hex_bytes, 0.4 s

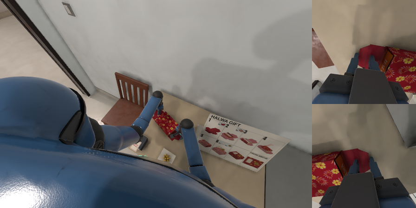R 182 853 263, -1 100 1, 62 1 -78, 33. L 13 852 476, 1 100 0, 62 -1 -78, 33. Base. Camera 866, 0 84 55, 100 0 0

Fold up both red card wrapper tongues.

7F97E97D66517FA804A908058217DA9A87F07FDA8D800800800
